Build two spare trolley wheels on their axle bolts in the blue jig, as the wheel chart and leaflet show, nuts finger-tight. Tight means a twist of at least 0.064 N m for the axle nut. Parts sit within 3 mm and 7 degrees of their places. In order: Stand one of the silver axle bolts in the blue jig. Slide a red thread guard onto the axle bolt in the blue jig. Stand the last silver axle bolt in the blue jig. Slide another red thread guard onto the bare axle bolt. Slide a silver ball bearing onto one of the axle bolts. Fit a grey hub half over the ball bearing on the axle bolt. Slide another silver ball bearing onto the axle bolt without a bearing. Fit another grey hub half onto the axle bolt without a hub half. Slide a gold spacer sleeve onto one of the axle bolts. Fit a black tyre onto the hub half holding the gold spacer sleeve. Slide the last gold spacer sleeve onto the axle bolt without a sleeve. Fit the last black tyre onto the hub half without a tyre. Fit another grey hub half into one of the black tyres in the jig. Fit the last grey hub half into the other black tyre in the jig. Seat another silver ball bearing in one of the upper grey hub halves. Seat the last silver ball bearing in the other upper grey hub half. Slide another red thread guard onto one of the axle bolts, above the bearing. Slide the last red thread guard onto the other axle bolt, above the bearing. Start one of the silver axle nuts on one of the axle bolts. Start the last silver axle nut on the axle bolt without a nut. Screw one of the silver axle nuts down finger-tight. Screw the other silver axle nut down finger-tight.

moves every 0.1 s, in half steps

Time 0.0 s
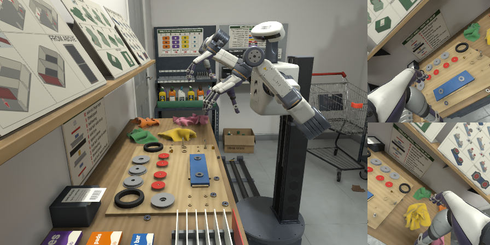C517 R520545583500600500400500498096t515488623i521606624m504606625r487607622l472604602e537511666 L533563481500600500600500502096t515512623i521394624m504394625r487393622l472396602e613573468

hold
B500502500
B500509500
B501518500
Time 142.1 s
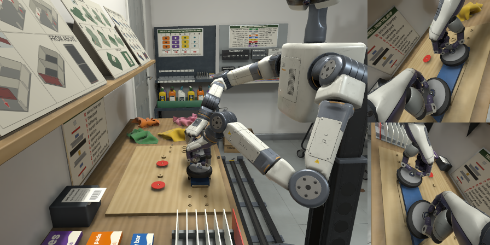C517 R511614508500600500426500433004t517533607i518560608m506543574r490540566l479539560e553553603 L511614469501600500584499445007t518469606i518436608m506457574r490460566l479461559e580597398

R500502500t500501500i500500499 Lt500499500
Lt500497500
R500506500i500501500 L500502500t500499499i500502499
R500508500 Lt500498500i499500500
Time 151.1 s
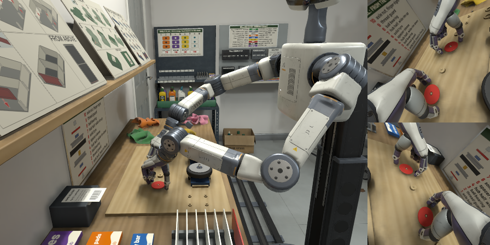C517 R473624502500600500420500440064t515510624i524589625m506588625r490540566l479539560e539556582 L472624456501600500578499438064t515492625i524412626m506413625r490460566l479461559e562588404

R500502500t500504500i500496500m500496501r500500501l500500501 L500502500t500497500i500503500m500505500
Rt500510500i500488500m500488500l500500501 L500502500t499490500i500510500m500512500
R500502500t500504500l501500500 Lt500490500i500511500
Rt500503500i500495500m500495500 Lt500497500i500509500m500505500
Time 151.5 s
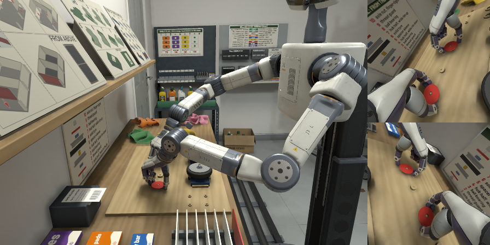C517 R473624502500600500420500440047t515516625i524578626m506577625r490540567l479539560e539556582 L472624456501600500578499438047t515484625i524421626m506423625r490460566l479461559e562588404

Rt500499500r500500499 Li500501500
Rt500505499i500499499m500498499l500500499 Lt500496499i500501499m500502499r500500499
Rt500509499i500495499m500496499r500500497l500500498 Lt501490498i499503499m500504499r500500497l500500498
R500498500t501511499i499494500m500495499r500500497l500500497 L500498500t501488498i499505499m500505499
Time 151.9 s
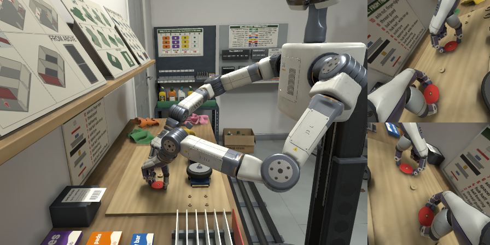C517 R473624502500600500420500440045t515517624i524577625m506576625r490540565l479539559e539556582 L472624456501600500578499438045t515483624i524423625m506424625r490460565l479461559e562588404

R500488500i499495500m500495499r500500497 L500488500t500490499m500505499r500500497l501500497
R502474501t501511498i499493499m500493498r500500497l501501497 L502474501t500489499i500507500m500507499r500500497
R508454502m500493499r500500497 L508452502l501499498
R517440503r500500497l501501498e499468521 L517438506r500500497l500500498
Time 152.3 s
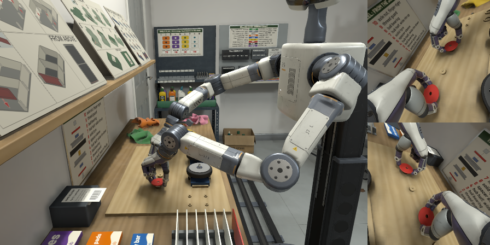C517 R473621502500600500420500440043t515517624i524576625m506576625r490540562l479540555e539554583 L472621456501600500578499438043t515483624i524424626m506424625r490460562l479461556e561587403

R534434506t500512498r500500497l500500498e505464531 L534432514i499505499l500500498
R553440509 L555440522r500499497l500500498
R576456514r500501498l500500498 L576458530
R592472519 L593474536r500499498l500499498
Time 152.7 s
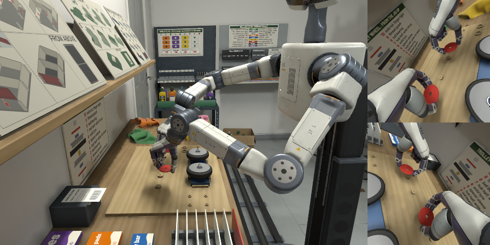C517 R482609504499600500420500440043t515517624i524575625m506575625r490540558l479540553e541549591 L482609460500600500579500438043t515483625i524424625m506425625r490459558l479460553e563587400

R602486521 L603488539
R602496521r500501499l500501499 L603496539
R586500517e531498538 L583500532r499499499l500499499
R563502513 L563500524
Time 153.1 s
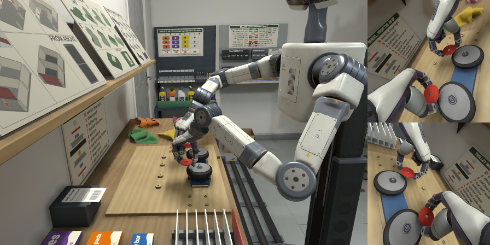C517 R501607508499600500420499440043t515517624i524575625m506575625r490541557l479541551e549549600 L501607467500600500579500438043t515483625i524424625m506425625r490458557l478459552e571592398

R534500506501500498500r499501499l500501499 L534502514
R517502503 L516502508
hold
hold
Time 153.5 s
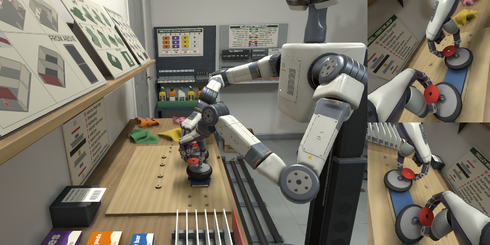C517 R506607509500600500420500440043t515517624i524575625m506575625r490542556l478542551e551549602 L505607469501600500579499438043t515483625i524424625m506425625r490458556l478458551e573594398

hold
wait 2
R506502499 L513504501
R514504497 L527506502499500502500
R526506495 L533512504
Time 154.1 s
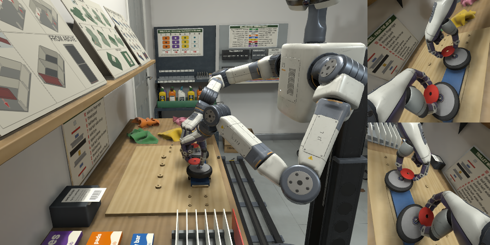C517 R507607508500600500420500440043t515517624i524575625m506575625r490542556l478542551e551549602 L508608469500600500578499438043t515483625i524424625m506425625r490458556l478458551e574594398

R532508494499498502500 L528514503
R526512495 L518514502
R514512497 L504510500
R503510499
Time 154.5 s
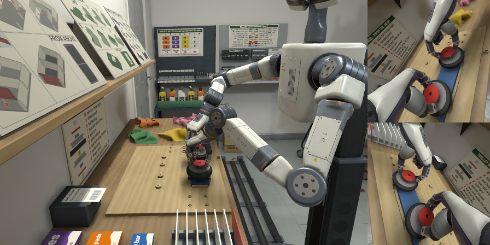C517 R512609507499600500420499439043t515517624i524575625m506575625r490542556l478542551e552551603 L511610470500600499578500438043t515483625i524424625m506425625r490458556l478458551e577595397

R498506499 L496506500
R497506501 L498504499502500501500
L500504500
R500504500
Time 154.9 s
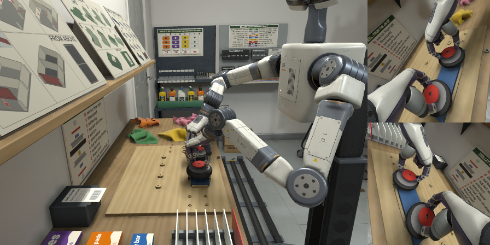C517 R511610507499600500420500439043t515517624i524575625m506575625r490542556l478542551e552552603 L511611470500600500579500438043t515483625i524424625m506425625r490458556l478458551e578596397

R500504500 L500502500
hold
R500504500 L500502500
Rt502512498r500501499
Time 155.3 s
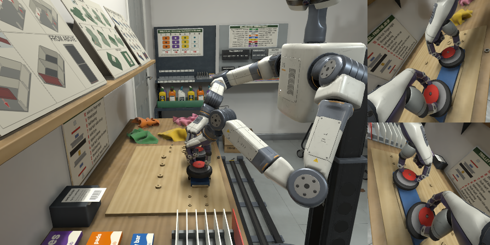C517 R511611507499600500420500439043t515517624i524575625m506575625r490542556l478542551e552552602 L511611470499600500578500438043t515483625i524424625m506425625r490458556l478458551e578596397

hold
hold
R500502500 L500504500
R500506500 L500506500
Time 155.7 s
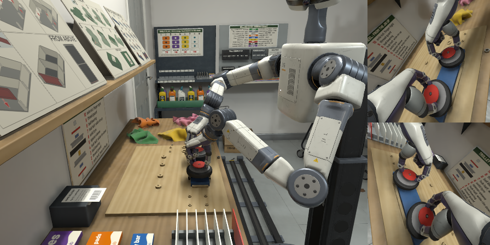C517 R511611507499600500420500439043t516517624i524576625m506575625r490543556l478542550e552553602 L511611470499600500579500438043t515483625i524424625m506425625r490458556l478458551e578596397

R500506500 L500506500
R500504500t500509499i500496500m500495499 Lt500491499i499504500m500505499r500499499
R500502500500504500500t500503500i500499500m500498500 L500502500500496500500t500497500i500501500m500502500r500499500
R500502500500508500500t500499500i500501500m500501500 L500502500500492500500t500501500i500499500m500499500r500501500
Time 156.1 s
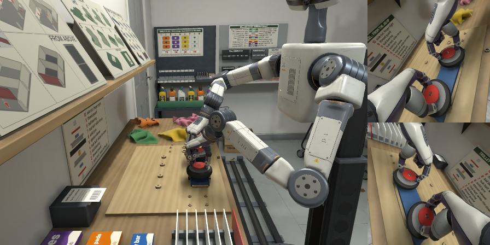C517 R511612507499600500420499440044t516517624i524576625m506575625r490543556l478542550e552553602 L511612470499600500579500439044t515484625i524424626m506425626r490457556l478458551e579596397

R500500500t500497500i500503500m500503500 L500500500t500503500i500497500m500497500r500501500
R500498500t500495500i500505500m500505500 L500498500t500505500i500495500m500495500
R500488500t500490500i500510500m500512500r500498504l500498504 L501490498t500510500i500490500m500488500r500500503l501502502
R503478502t499493500i500507500m500510500r500499503l500499503 L500478496t500507500i500492500m500491500r500501504l501502505
